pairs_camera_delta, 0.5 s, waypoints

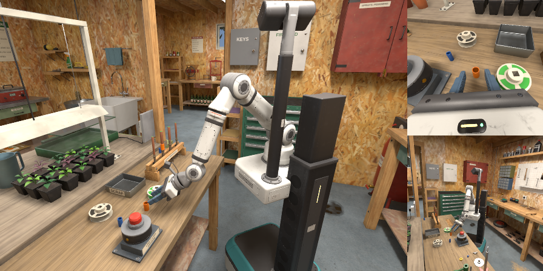R -214 262 890, -82 53 21, 0 -36 93, 44. Base. Camera 1401, -1 -94 -35

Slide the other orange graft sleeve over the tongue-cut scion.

position x=-23 y=+32 z=+14 grip=-5
